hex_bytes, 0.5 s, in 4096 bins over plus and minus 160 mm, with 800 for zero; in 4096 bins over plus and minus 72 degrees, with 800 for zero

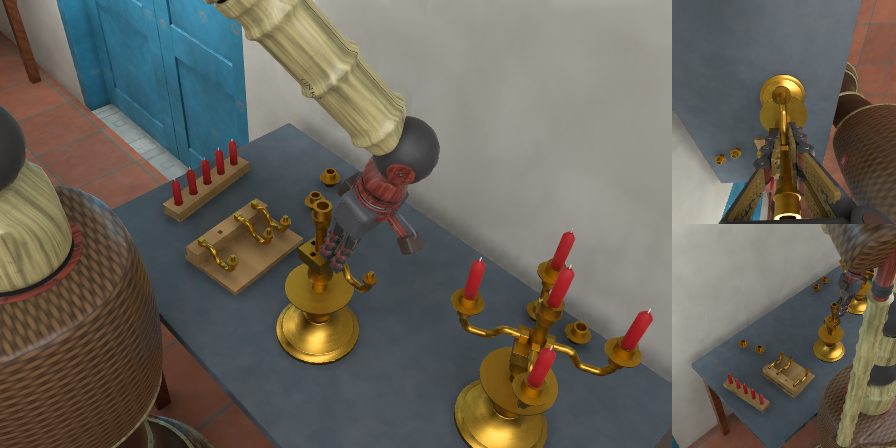R 36 718 674, -25 94 25, -72 -1 -69, 12. Base. Camera 1700, 3 70 72, 100 -4 0

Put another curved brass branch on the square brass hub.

7F0806805800800800CED800800800
